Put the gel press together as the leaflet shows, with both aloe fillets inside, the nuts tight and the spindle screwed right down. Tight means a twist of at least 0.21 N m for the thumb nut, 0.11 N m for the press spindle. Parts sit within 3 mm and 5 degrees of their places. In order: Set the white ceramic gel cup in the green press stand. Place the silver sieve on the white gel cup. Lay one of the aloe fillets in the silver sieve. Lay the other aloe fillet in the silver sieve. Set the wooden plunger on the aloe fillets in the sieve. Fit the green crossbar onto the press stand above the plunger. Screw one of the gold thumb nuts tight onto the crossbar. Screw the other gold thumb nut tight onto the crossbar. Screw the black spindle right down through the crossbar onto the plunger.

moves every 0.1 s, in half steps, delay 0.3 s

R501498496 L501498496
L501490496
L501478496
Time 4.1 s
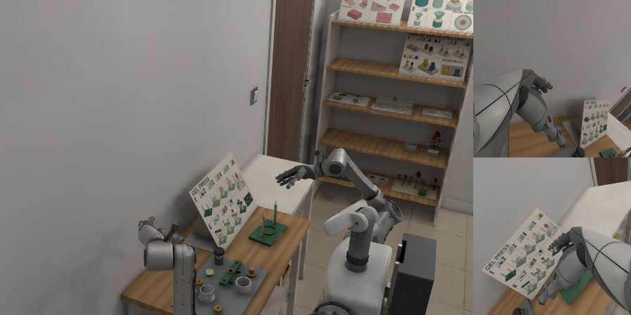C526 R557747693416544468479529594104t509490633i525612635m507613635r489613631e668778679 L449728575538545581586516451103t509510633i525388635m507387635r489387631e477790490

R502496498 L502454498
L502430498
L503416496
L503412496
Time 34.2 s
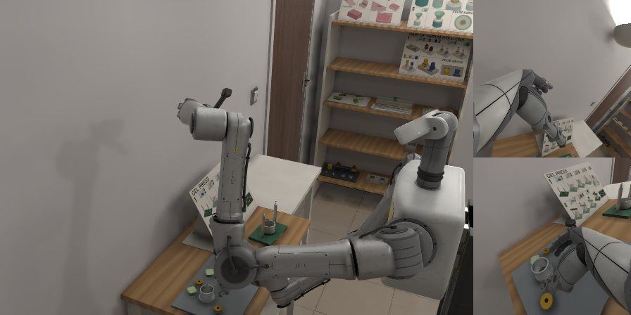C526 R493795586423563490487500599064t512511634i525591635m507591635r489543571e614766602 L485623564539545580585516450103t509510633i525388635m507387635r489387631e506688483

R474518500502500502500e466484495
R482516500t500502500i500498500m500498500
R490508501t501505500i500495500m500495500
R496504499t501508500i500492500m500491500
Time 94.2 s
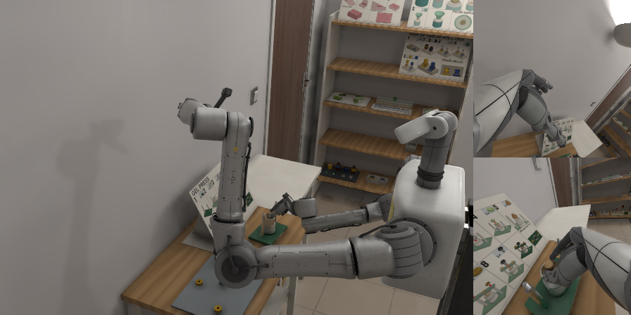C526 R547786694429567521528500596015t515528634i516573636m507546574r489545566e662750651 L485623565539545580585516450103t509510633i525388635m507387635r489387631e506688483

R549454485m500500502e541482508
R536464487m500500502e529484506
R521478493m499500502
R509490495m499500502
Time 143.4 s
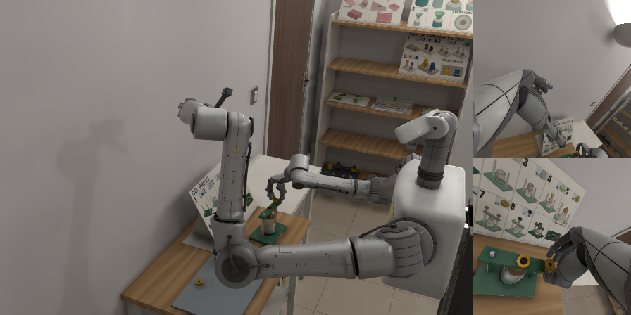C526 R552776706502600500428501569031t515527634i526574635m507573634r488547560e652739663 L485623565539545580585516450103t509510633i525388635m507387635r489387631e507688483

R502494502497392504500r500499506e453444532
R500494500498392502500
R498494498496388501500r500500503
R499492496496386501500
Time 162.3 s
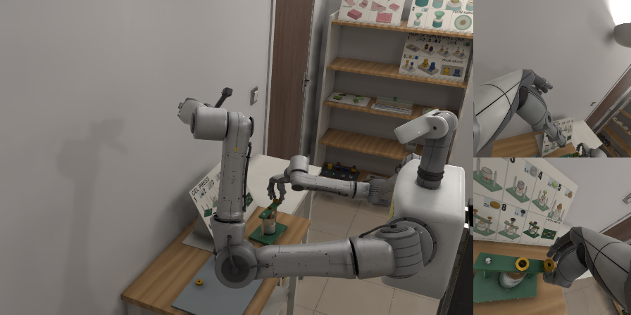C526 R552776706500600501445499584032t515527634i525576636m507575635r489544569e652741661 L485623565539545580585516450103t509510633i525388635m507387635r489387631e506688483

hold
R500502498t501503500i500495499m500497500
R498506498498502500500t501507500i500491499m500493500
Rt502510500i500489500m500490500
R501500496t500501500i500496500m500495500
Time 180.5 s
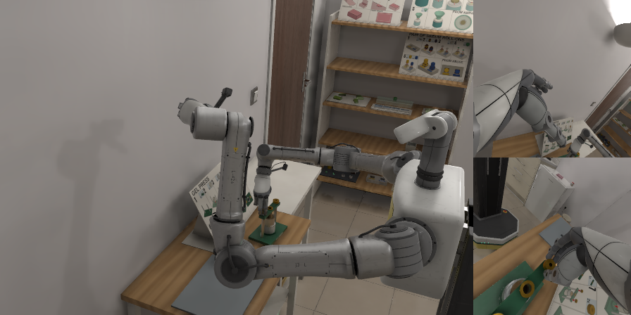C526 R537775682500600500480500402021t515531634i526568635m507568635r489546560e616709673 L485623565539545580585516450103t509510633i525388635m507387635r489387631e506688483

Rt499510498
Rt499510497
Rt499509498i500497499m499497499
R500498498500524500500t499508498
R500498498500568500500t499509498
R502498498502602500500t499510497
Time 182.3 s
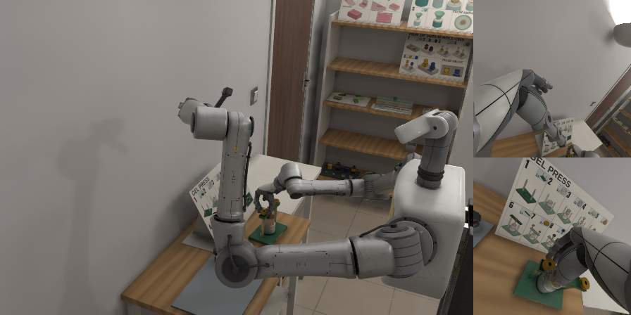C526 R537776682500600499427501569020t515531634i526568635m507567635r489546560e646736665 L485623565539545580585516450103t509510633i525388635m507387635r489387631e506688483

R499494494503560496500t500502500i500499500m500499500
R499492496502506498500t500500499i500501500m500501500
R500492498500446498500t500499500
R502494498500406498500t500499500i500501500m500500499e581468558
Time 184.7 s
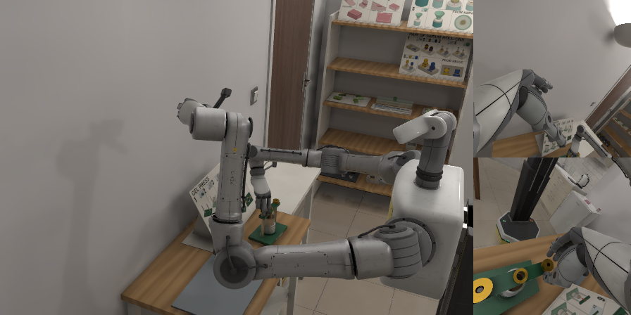C526 R536775682499600500521500402033t515526634i526575636m507576635r489544571e603708667 L485623564539545580585516450103t509510633i525388635m507387635r489387631e506688483

R503498494
R503500494
R503498494
hold
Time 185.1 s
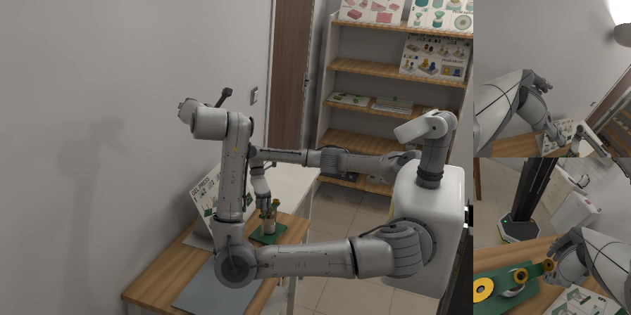C526 R536775682500600500522500402033t515526634i526575636m507576635r489544571e602708667 L485623565539545580585516450103t509510633i525388635m507387635r489387631e507688483

hold
hold
R504500499t500503500i499496500m500498500
R506502501t501504500i499494500m500496500
Rt501504500m500496500
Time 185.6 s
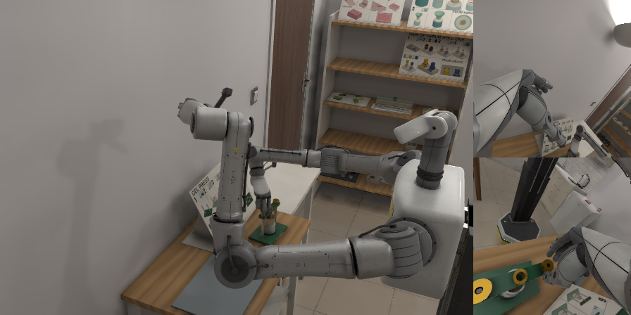C526 R536775681500600500522500402033t515526634i526575636m507576635r489544571e603708667 L485623565539545580585516450103t509510633i525388635m507387635r489387631e506688483

R504498499502510502500t501504500i500496499m500496500
R504498499502548502500t499500500i500499500m500501500
R504498499500588500500t501514496i499492498m500494498r500500498e590518535
R504498499498610500500t503529489i498485495m499488494r500500497
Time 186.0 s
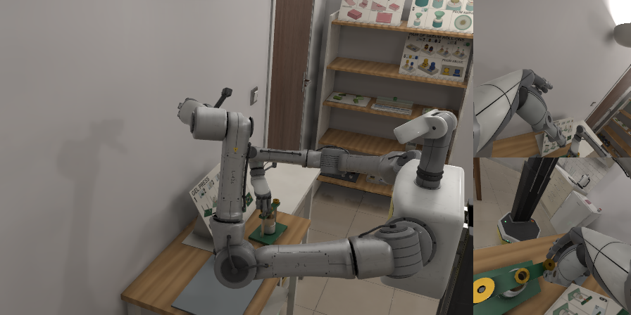C526 R537776682500600500521500402025t515529634i525570636m507572635r489544571e603708666 L485623565539545580585516450103t509510633i525388635m507387635r489387631e506688483

R504496499500616502500t504535485i498481493m499484493r500500497
R502496498499616504500t503531488i498483494m499488495r500500497
R502496498499616504500t503530489i497482494m500487496r500500497
R503496496499614504500t502527490i496484494m500488496r500500497e593520503
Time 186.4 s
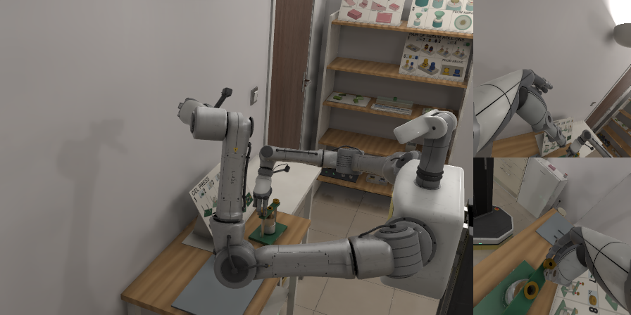C526 R537776682501600501459501409020t516533633i526568635m506569634r489544569e620712673 L485623565539545580585516450103t509510633i525388635m507387635r489387631e506688483

R501498494499610504500t501522493i497487496m500491497r500500497e570568473
R501498496501612504500t501515495i497490497m500493497r500501497e543600451
R500498498501616504500t500512497i498492498m500495499r500501497
R501498496502616502500t500509498i498493498m500497499r500501497
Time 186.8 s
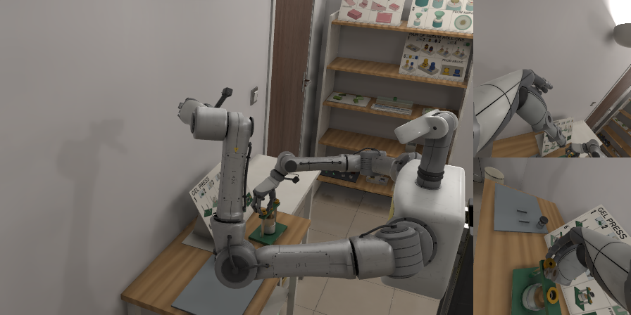C526 R537776682502600500405502468019t516534633i526569635m506569635r489544565e644715677 L485623564539545580585516450103t509510633i525388635m507387635r489387631e507688483

R501498496502616500500t500508498i499493498m500498499
R500498498502616500500t500507498i499494498r500501498
R500498498504616501500t500507498i499493498
R500498498504616499500t500509497m500497499r500502499
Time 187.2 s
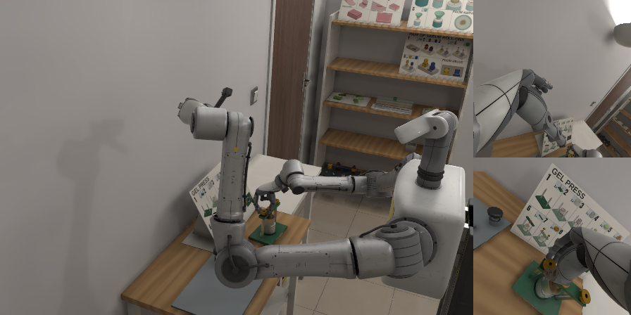C526 R537776682500600499412501547021t516532634i526569636m506569635r489545562e649734666 L485623565539545580585516450103t509510633i525388635m507387635r489387631e507688483

R500498498503610496500t500510497r500501500
R501494496503574496500t500504499i499498499m500499499r500500501
R503490496503526496500t500500501i500501500m500501500r500499500
R504490501502464498500t500499500i500501500m500501500r500499500e527488526
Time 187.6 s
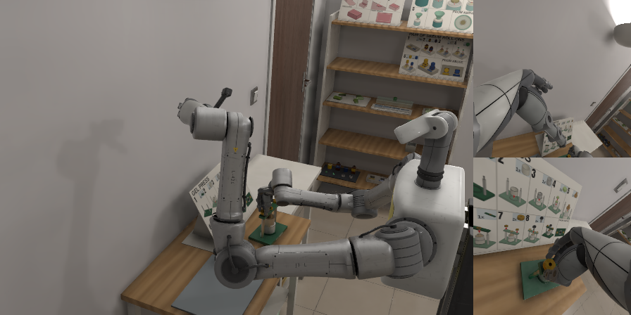C526 R537776682498600499476500597021t515531634i526568635m506569634r489546560e633748652 L485623564539545580585516450103t509510633i525388635m507387635r489387631e507688483

R504492501502414500500t500499500i500501500m500501500e575476555
R504496501500390500500t500499499i500501500m500501500e596464566
R504496499500386500500t500498500i500503500m500503500
R502496498498384502500t499497500i500503500m500503500
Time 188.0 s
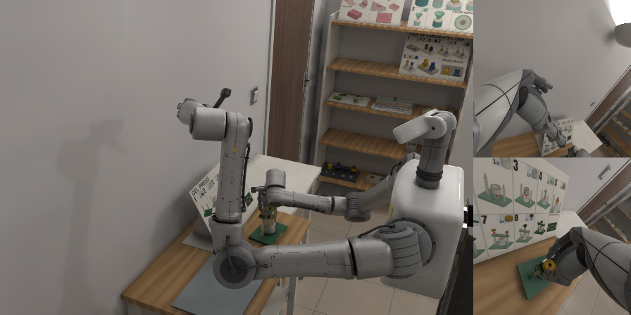C526 R537775682500600500478500598024t515529634i526570635m506570634r489546560e626749648 L485623564539545580585515450103t509510633i525388635m507387635r489387631e506688483

R500498498498384502500i500503500m500502500
R502496500497384504500i500503500m500501500r500499504
R502494500497386504500m500501501r500498506
R504494501496388501500m500502501r500498507
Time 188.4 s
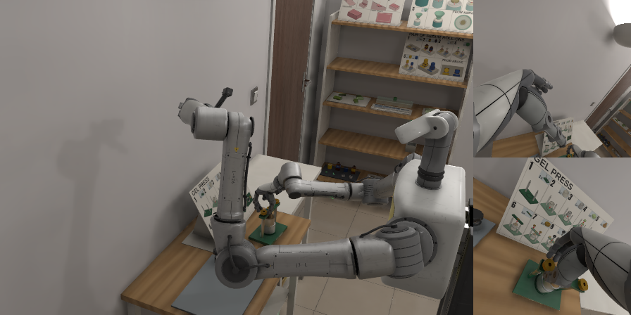C526 R537775681501600501413501550029t515527634i526573635m506573634r489546560e645740662 L485623565539545580585516450103t509510633i525388635m507387635r489387631e507688483

R502494502496390501500r500499506
R500492500498390502500r500500505
R498492498498386502500
R497492494496384499500
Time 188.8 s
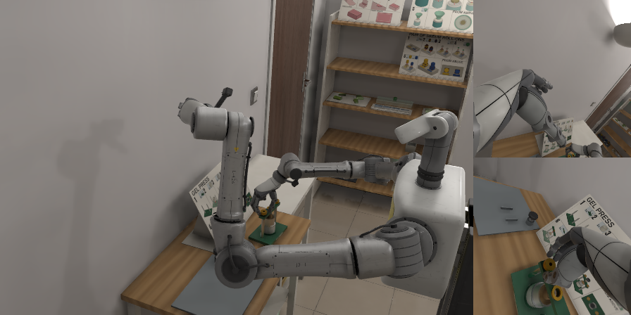C526 R537776682501600502405502470032t515527634i526575635m506575635r489543567e648721674 L485623565539545580585516450103t509510633i525388635m507387635r489387631e507688483

R497492494496384499500
R499492494498384500500
R501494494500388498500
R501494494501422496500
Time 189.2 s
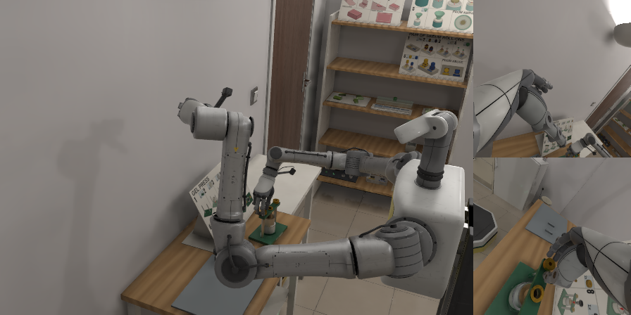C526 R537776682499600501456500410033t515526634i526575635m506575635r489544571e629714675 L485623565539545580585516450103t509510633i525388635m507387635r489387631e506688483

R501492494501466496500
hold
hold
R505498497
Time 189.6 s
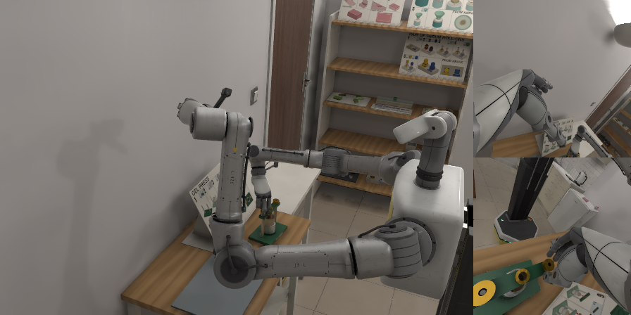C526 R537775682499600500520500402033t515526634i526575635m506575635r489544571e605710667 L485623564539545580585515450103t509510633i525388635m507387635r489387631e506688483

hold
R501500496t500502500i500497500m500497500
R501504496t501505500i500495500m500495500
R503506496i500495500
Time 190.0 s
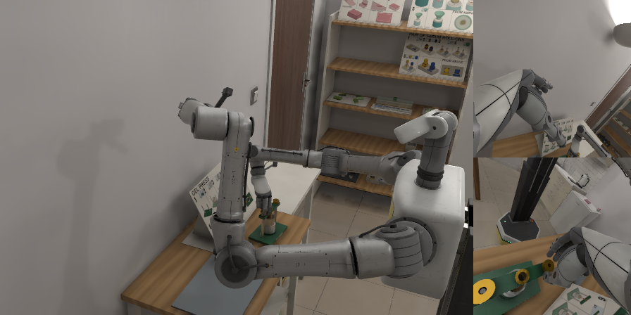C526 R537775682500600500521500402033t515526634i526575635m506575635r489544571e603709667 L485623565539545580585516450103t509510633i525388635m507387635r489387631e507688483

Rt501504500i500496500m500496500
R505498497502518500500t500502500i499499500m500499500
R505498497502560500500t501512497i499494498m500495498r500500498
R504498499500598500500t502523492i498490496m500491495r500500497
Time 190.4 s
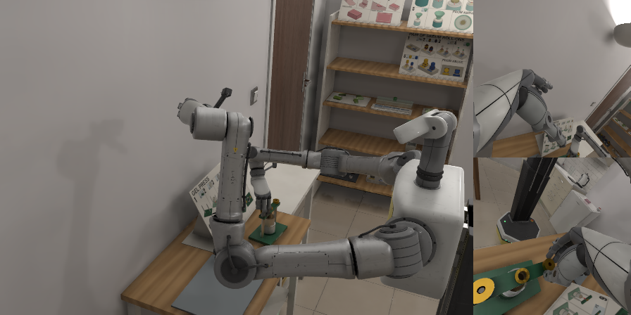C526 R537776682500600500521500402025t515530634i526570635m506571635r489544571e603710666 L485623565539545580585516450103t509510633i525388635m507387635r489387631e507688483

R504498499500612502500t503528490i498487496m500489495r500500497e622526535
R505496497499616504500t502525491i498489496r500500497
R505496497499616504500t502525491i498486496m500489496r500500497
R505498497499616504500t502524491i498487496r500500497
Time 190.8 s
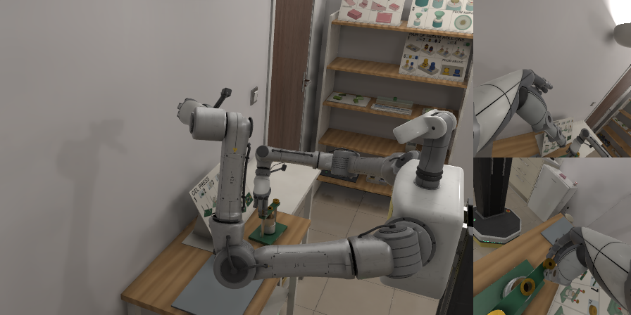C526 R537777682501600501472502404020t516532634i526569635m507568634r489544569e615713671 L485623565539545580585515450103t509510633i525388635m507387635r489387631e506688483

R503498494499612504500t501522492m499490496r500501497e586536492
R503498492499610504500t501519494i498488497m499491497r500501497e561568470
R501498494499612504500t501518494i498490497m500492497r500501497e535588452
R501498494501614504500t501516495m500493497r500501497
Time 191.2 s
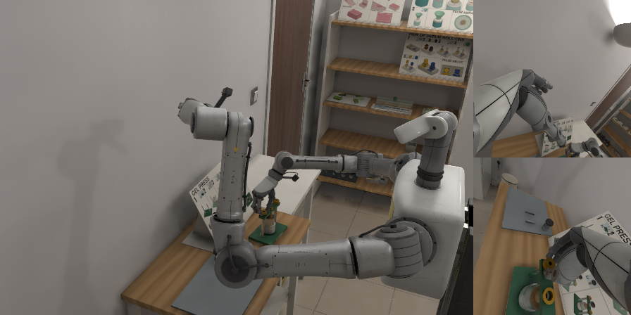C526 R537777682502600501410502456019t516533633i526569635m507568634r489544565e640717676 L485623565539545580585516450103t509510633i525388635m507387635r489387631e506688483

R501498494504616503500t500514496i499492498m500494498
R499498494504616501500t500513496m500495498r500501498
R499498496502616500500t500513496r500501499
R499498496502616500500t500513496
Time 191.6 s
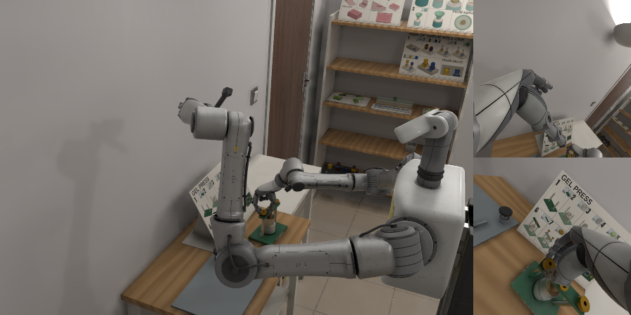C526 R537777682500600499406501534020t516533633i526569635m506568634r489545561e650732668 L485623565539545580585516450103t509510633i525388635m507387635r489387631e507687483

R499498496502616498500t500514496i498493498
R499496496503602496500t500509498i499496499m500497499
R499492496503558496500t500502500i500499500m500499500
R501490496502506498500t500500499i500501500m500501500
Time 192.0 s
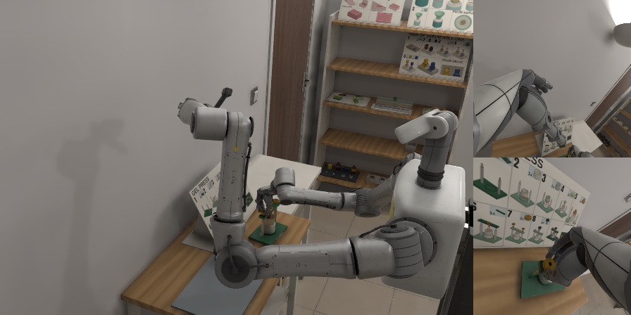C526 R537777682499600499463500593020t516532634i526568635m507568634r489546560e636747653 L485623565539545580585516450103t509510633i525388635m507387635r489387631e507688483

R502490498502448500500t500499500i500501500e545486537
R502492500502406500500i500501500m500500499e584474562
R504496499500386500500t500499500i500501500m500500499e597460570
R504498499498384500500t500497500i500504500m500504500
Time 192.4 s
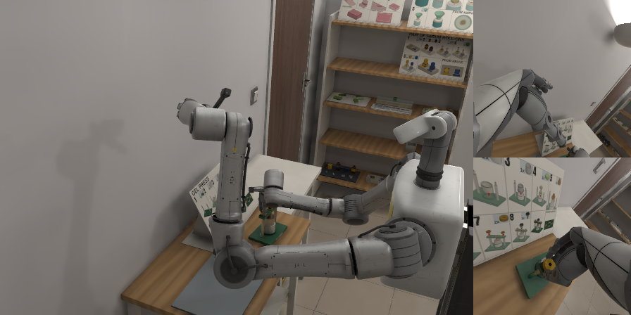C526 R537776681500600500490500600023t515530634i526570636m507570635r489546560e624750645 L485623565539545580585515450103t509510633i525388635m507387635r489387631e507688483

R502498498498384502500m500504500
R500496498498384502500t500498500
R502494498498384502500i500502500m500502500r500498504
R502494500496386501500m500501501r500497507
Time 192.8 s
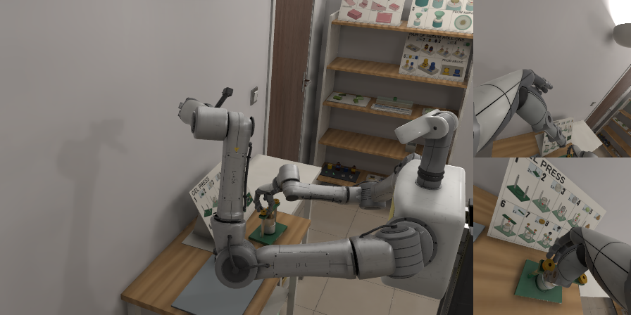C526 R537776681502600501422501562028t515528634i526572636m507572634r489546560e642743659 L486623564539545580585516450103t509510633i525388635m507387635r489387631e506688483

R504496503496386501500m500501501r500497507
R502494502496386501500r500499506
R498492498496386501500t500499500r500500505
R497490495496384501500
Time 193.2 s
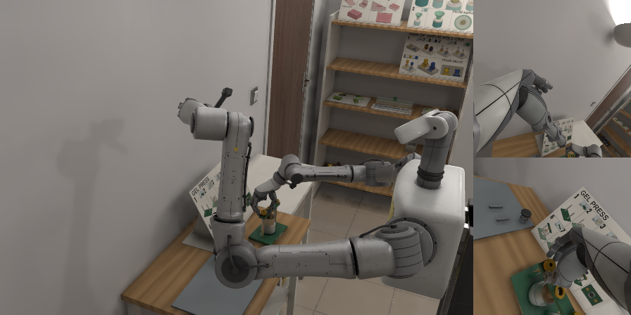C526 R537776681502600502401502483032t515527634i526575636m507575635r489544565e648725672 L485623565539545580585516450103t509510633i525388635m507387635r489387631e506688483

R499492494496384501500
R501494494498384500500
R501494494498384498500
R501492494501398496500
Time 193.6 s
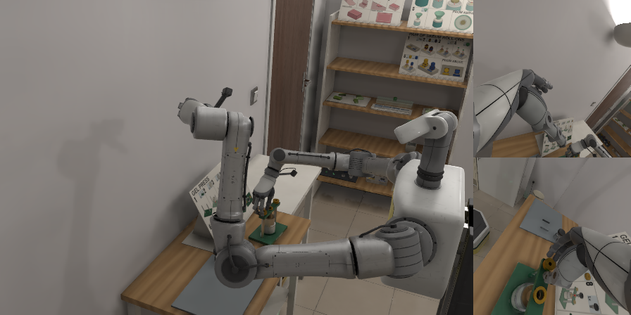C526 R537776682500600501446501416033t515526634i526575636m507575635r489543571e632715675 L485623565539545580585516450103t509510633i525388635m507387635r489387631e506688483

R499492494501440496500
hold
hold
hold
